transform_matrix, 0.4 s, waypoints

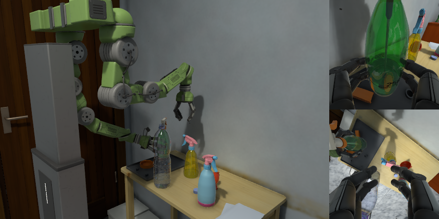R 524 -159 331, 0 0 -100, 49 -87 0, 30, tips 19 -23 147, 18 23 146, -18 24 147, -18 -23 147. L 527 9 115, 62 -73 -29, -76 -65 1, 66, tips 18 43 146, 18 -40 141, -18 -40 140, -18 44 146. Base. Camera -505 -1035 681, 69 69 -22, 71 -71 -1
right matrix: 0.872 0.490 0.004 0.524 0.490 -0.872 -0.002 -0.159 0.003 0.004 -1.000 0.331; gripper: 0.030; thumb: 0.019 -0.023 0.147; index: 0.018 0.023 0.146; middle: -0.018 0.024 0.147; ring: -0.018 -0.023 0.147
left matrix: 0.199 -0.756 0.624 0.527 -0.212 -0.655 -0.726 0.009 0.957 0.012 -0.290 0.115; gripper: 0.066; thumb: 0.018 0.043 0.146; index: 0.018 -0.040 0.141; middle: -0.018 -0.040 0.140; ring: -0.018 0.044 0.146
base: 0.000 0.000 0.000

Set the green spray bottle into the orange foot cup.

right matrix: 0.872 0.490 0.005 0.523 0.490 -0.872 -0.003 -0.160 0.003 0.005 -1.000 0.331; gripper: 0.031; thumb: 0.019 -0.024 0.147; index: 0.018 0.023 0.147; ring: -0.018 -0.023 0.146
left matrix: 0.172 -0.838 0.519 0.474 -0.242 -0.546 -0.802 0.057 0.955 0.012 -0.296 0.117; gripper: 0.052; thumb: 0.018 0.019 0.142; index: 0.018 -0.008 0.131; middle: -0.018 -0.007 0.129; ring: -0.018 0.006 0.136
